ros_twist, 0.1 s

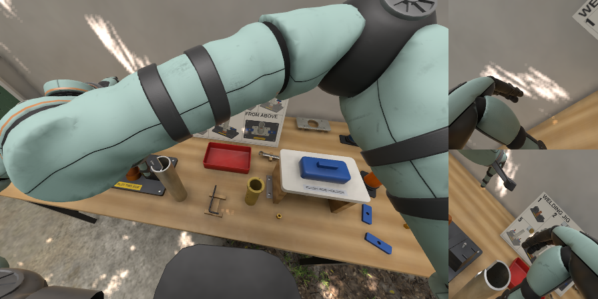R 326 178 1082, 8 10 -99, 100 0 8, 77, tips 13 -5 104, 18 84 105, 3 85 105. L 559 377 1052, 46 12 -88, -85 -23 -47, 81, tips 13 10 103, 18 -89 104, 3 -89 105. Base. Head 5 45. Camera 142 9 1354, 61 6 -79, 8 -100 -1

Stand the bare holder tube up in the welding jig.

right_twist: {linear: {x: 0.023, y: 0.030, z: -0.144}, angular: {x: -0.28, y: 0.20, z: -0.01}}
right_gripper: {position: 0.077}
right_thumb: {thumb_x: 0.000, thumb_y: 0.000, thumb_z: 0.000}
right_index: {index_x: 0.000, index_y: 0.000, index_z: 0.000}
right_middle: {middle_x: 0.000, middle_y: 0.000, middle_z: 0.000}
left_twist: {linear: {x: 0.001, y: 0.004, z: -0.002}, angular: {x: 0.00, y: 0.00, z: 0.00}}
left_gripper: {position: 0.081}
left_thumb: {thumb_x: 0.000, thumb_y: 0.000, thumb_z: 0.000}
left_index: {index_x: 0.000, index_y: 0.000, index_z: 0.000}
left_middle: {middle_x: 0.000, middle_y: 0.000, middle_z: 0.000}
cmd_vel: {linear: {x: 0.000, y: 0.000}, angular: {z: 0.00}}
head: {pan: 0.00, tilt: 0.00}
